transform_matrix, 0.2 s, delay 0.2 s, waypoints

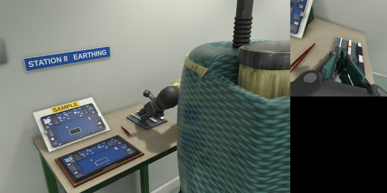R 515 131 852, 75 25 -62, 32 -95 0, 6. Camera -479 442 1337, 89 -29 -35, -32 -95 -4
matrix: 0.585 0.320 0.745 0.515 0.195 -0.947 0.254 0.131 0.787 -0.003 -0.616 0.852; gripper: 0.006

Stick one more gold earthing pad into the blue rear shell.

matrix: 0.579 0.349 0.737 0.513 0.212 -0.937 0.277 0.133 0.787 -0.004 -0.617 0.858; gripper: 0.004
